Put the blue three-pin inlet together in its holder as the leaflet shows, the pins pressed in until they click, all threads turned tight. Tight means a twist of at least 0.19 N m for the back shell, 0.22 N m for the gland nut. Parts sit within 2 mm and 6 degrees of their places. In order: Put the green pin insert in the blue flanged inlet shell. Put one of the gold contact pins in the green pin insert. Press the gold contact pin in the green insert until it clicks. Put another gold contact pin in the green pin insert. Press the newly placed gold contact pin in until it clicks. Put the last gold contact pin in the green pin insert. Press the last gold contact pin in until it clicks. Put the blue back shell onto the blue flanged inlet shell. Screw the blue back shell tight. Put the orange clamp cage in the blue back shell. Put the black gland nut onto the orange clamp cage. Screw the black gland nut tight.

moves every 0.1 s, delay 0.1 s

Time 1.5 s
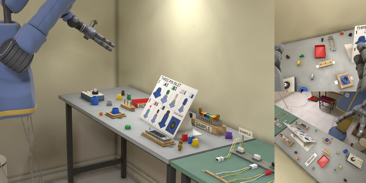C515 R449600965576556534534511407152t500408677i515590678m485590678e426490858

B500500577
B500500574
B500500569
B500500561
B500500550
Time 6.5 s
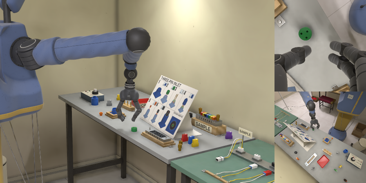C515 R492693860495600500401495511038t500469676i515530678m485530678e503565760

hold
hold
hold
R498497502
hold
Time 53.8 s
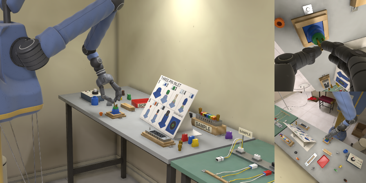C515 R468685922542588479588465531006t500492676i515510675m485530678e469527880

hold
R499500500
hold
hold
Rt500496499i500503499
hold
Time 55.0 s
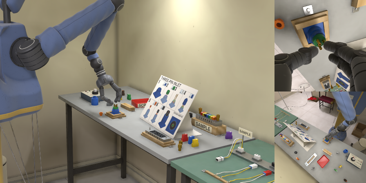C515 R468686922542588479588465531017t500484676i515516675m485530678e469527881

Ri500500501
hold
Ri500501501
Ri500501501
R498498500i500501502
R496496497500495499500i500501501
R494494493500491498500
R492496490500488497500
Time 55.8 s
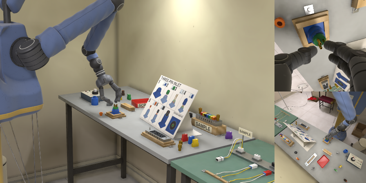C515 R467685921544588482586464536018t500482676i515517678m485530678e469526880

R492500490500487497500
R494506493500491498500
R498511497
R499513500
R499512500e509518503
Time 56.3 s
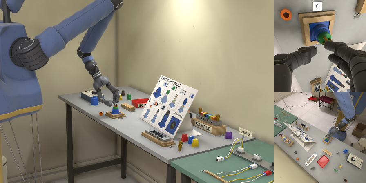C515 R465687918549586488580461546019t500482676i515517677m485530678e468526881

R500512500i500498503e509518502
R501510500i500493502e508514500
R500501499i500489502e511510493
R499492499i500489501e510504490
R500487499i500490500
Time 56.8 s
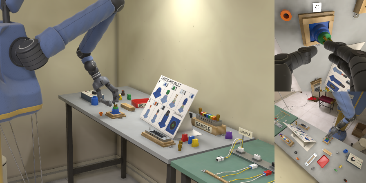C515 R465686918549586489579460546017t500482676i515513679m485530678e471529879

R498485499
R497488500
hold
hold
hold
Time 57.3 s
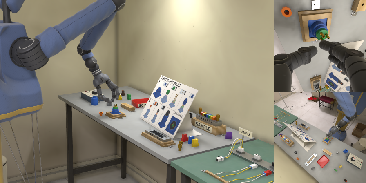C515 R465682918549586488580462546014t500482676i515507678m485530678e471526877

hold
hold
R493498511501501501500t500490500i500519500m500496500
R487498523502503503500t500482500i500526500m500504500
R480498537504505506500t500481500i500527500m500508500
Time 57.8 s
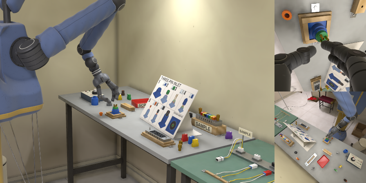C515 R463682922547588488581463545029t500473677i515521678m485529678e471527879

R477498546506507509500
R474498551507508511500e502511506
R474498552507508511500
R473498553506508511500
R473498553506509512500
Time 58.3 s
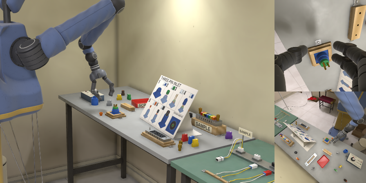C515 R450682948529595492592474529053t500461677i515537678m485537678e470532883

R473498553506509512500
R474498552506509512500
R474499550505508511500
R476499548505508511500
R479501541504507509500e497519513
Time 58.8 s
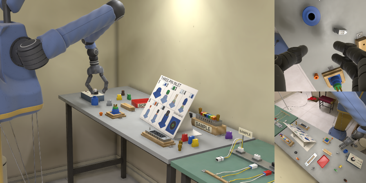C515 R437682975508600497599492513053t500461677i515537678m485537678e470543891

R484502532503506507500
R487504522502503505500
R492505514502502503500
R496504506
hold
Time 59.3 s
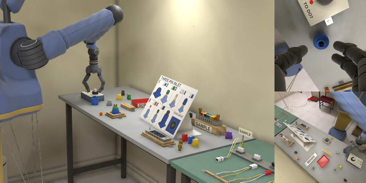C515 R431684986500600499600500506053t500461677i515537678m485537678e468549895

hold
hold
R499509501
R500519501
R500523500
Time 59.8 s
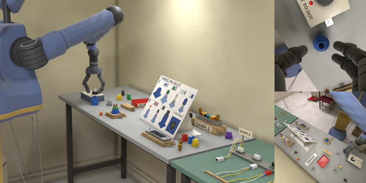C515 R431688986500600500600500506053t500461677i515537678m485537678e468551896

R500519500
R499517499
R499516499
R499515500
R499513500
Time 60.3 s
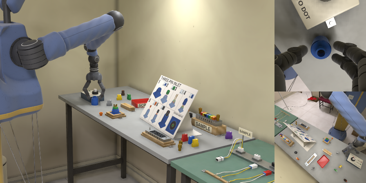C515 R432697986500600500600500506053t500461677i515537678m485537678e469557898

R499507500
hold
hold
R498498500500499500500t500504500i500496500m500496500
Rt500505500i500495500m500495500
Rt500505500i500495500m500495500
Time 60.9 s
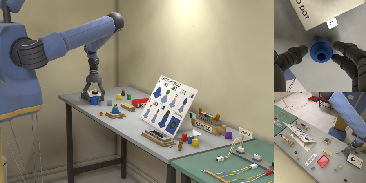C515 R432700986500600500600500507048t500464677i515534678m485535678e469559898

Rt500505500i500495500m500495500
R499499500t500505500i500495500m500495500
Rt500505500i500495500m500495500
R499498500t500501500i500499500m500499500
R499495499t500507498i500495499m500496499
R502485496t500514495i500490497m500491497
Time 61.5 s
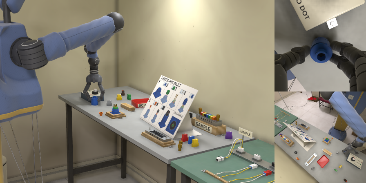C515 R432700986500600500600500507040t500468677i515530679m485530678e469559898

R505475490t500519494i500486496m500487496
R513467477t500517494m500487496
R520466464500501500500t500517495i500485496m500486497
R527472455
R530481450
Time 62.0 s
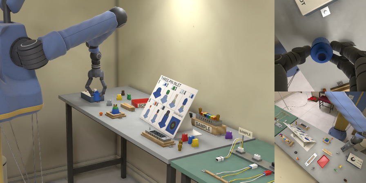C515 R439686975500600501600500506036t500470676i515530678m485529678e478547883

R532488447499501500500e528487451
R532489447e526488449
R531490447499502500500e525491448
R531490447e523493446
R530491449e520493447
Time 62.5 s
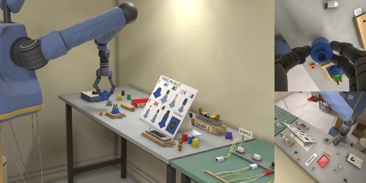C515 R455680948500600501600500504036t500470676i515530678m485529678e492541855

R529492451499501500500e517495449
R525494458e514497456
R520496466499501500500e511500464
R513500476e507502476
R508503486e505504486
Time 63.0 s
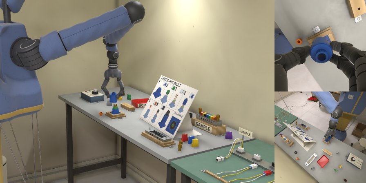C515 R469678925500600501600500502036t500470676i515530678m485529678e498539833

R502503493e503504495
R500500498e502502498
hold
hold
R497504500499500496500
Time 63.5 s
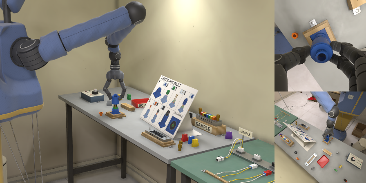C515 R470679923500600500600500502036t500470676i515530678m485529678e499539832

R495509500499500493500
R494512501499500493500
R495512501500500494500
R497511500500500495500
R497509500
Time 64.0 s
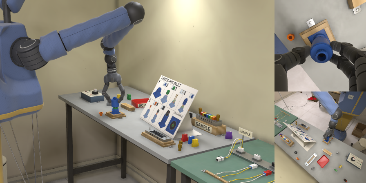C515 R469685923510600499600490502036t500470676i515530678m485529678e497540839

R497506500500500498500
R498504500
R500502500
R501500500500500501500
R501499500500500503500
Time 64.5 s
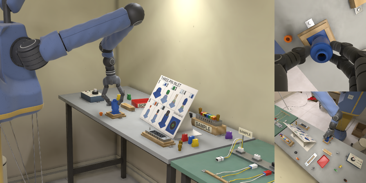C515 R469688923511599499599489502036t500470676i515530678m485529678e497542841

R501499500500500504500
R502500500500500505500
R501500500500500506500
R500500500
R499501500
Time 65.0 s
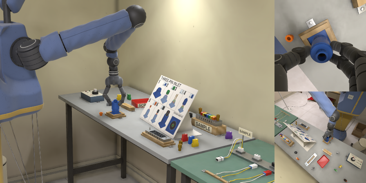C515 R470688923503600499600497502036t500470676i515530678m485529678e499545837

hold
hold
R498501500500505500500
R498502500500512500500e501504501
R499502501500523500500
R499502501500532500500
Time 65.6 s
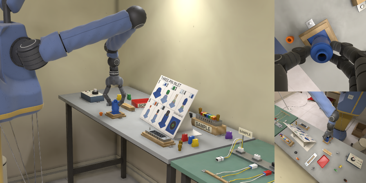C515 R470688923503600499600497491036t500471676i515530678m485529678e500545837

R499502501500542500500
R500502501500549500500e505516500
R500502501500552500500
R500502501500552500500
R500502501500552500500e505516497
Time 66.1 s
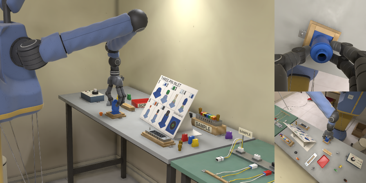C515 R471688923501600497563498423036t500470676i515530678m485529678e502552835

R500502501500552500500
R500502500500552500500
R501502500500552500500t500516495m500486495
R501502500500552500500e506517492
R501502499500552500500
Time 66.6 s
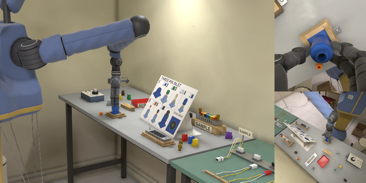C515 R471689923498600498477497403036t500471676i515530678m485529678e505559831

R500502499500552500500e505515492
R500502499500552500500
R500502498500552500500
R500502498500552500500e504515491
R499502498500551500500
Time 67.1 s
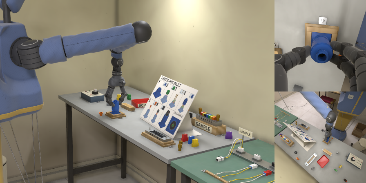C515 R472689923497600500409497460036t500471676i515530678m485529678e508566827

R499502498500551500500
R499502498500550500500e504514492
R499502498500550500500
R498502498500550500500e503512494
R498502498500550500500
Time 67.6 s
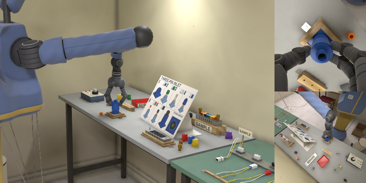C515 R472689922498600503411497546036t500471676i515530678m485529678e509571823

R498502498500549500500e501510499
R497502499500549500500
R497502499500550500500
R497502499500550500500e501510500
R497502499500550500500
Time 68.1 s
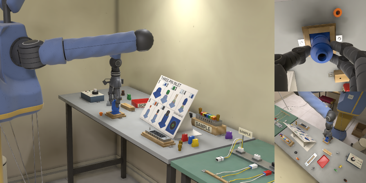C515 R471689922500600503479497598036t500471676i515530678m485529678e510575823

R497502499500549499500
R497502500500547499500e499499506
R497502500500541500500e496479508
R498502500500530500500e494472510
R498502500500515500500
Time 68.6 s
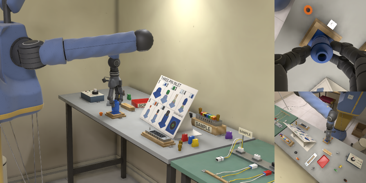C515 R470689922502600502555497584036t500471676i515530678m485529678e508569827

R498502500500505500500
R499502499
hold
R499499500
hold
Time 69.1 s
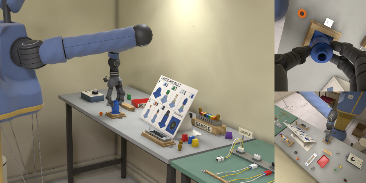C515 R470689922502600502561497579036t500471676i515530678m485529678e508568827

hold
hold
R499498500
R499498500500500500500
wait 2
R498501500500500499500t500512497i500488497m500489497
R498502499t500504499i500496499m500496499
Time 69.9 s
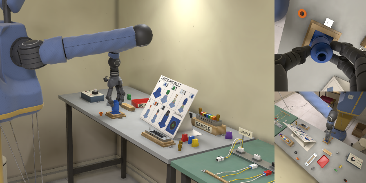C515 R470689922502600502561498579036t500470676i515530678m485529678e508568827

R498502499500497499500t500499500i500501500m500501500
R499502499500492499500t500498500i500502500m500502500
R499501499500481500500t500497500i500503500m500503500
R499500499500470500500t500496500i500503500m500504500e500496496
R500499500499460500500i500503500
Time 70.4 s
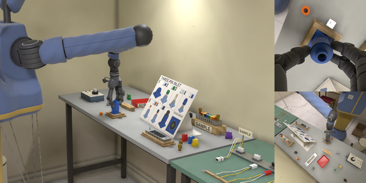C515 R471690922502600502540497592044t500467676i515534678m485533678e508567826

R500498500499454500500
R500497501499451500500t500499500e499493499
R500498500500451500500t500499500
R500498501500450500500i500499500e498490500
R500498501499450500500t500499500
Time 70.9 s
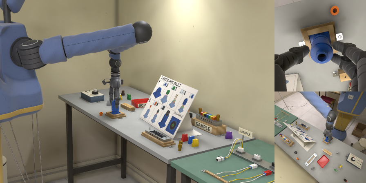C515 R471690922500600502456498590048t500464676i515536678m485534678e507563826

R500497502499450500500
R499498501499451500500e497492505
R499498501500451499500
R499498501500450499500e496489506
R499498501500450499500
